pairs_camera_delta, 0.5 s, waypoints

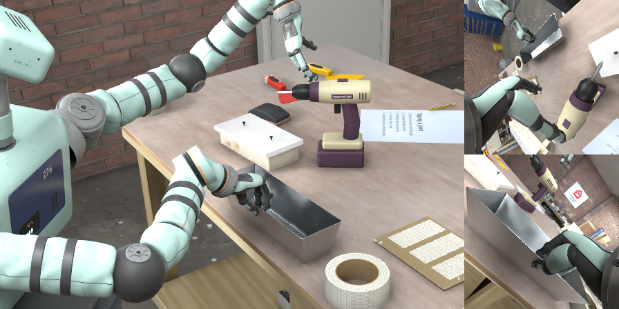R 55 113 1420, 30 78 54, 82 -50 28, 0, tips 13 33 104, 19 42 106, 4 44 105. L 185 -213 1572, 66 53 54, 13 -79 60, 81, tips 13 11 103, 18 -88 105, 3 -90 105. Camera 823, -7 -89 -46

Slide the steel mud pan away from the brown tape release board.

R: position x=-22 y=+7 z=-11 rotation rx=+0.0 ry=-0.1 rz=+0.1 thumb thumb_x=+3 thumb_y=+19 thumb_z=-9 index index_x=-4 index_y=-14 index_z=-7 middle middle_x=+0 middle_y=-5 middle_z=-3 | L: position x=+0 y=+0 z=+0 thumb thumb_x=+0 thumb_y=+0 thumb_z=+0 index index_x=+0 index_y=-1 index_z=-1 middle middle_x=+0 middle_y=+0 middle_z=+0
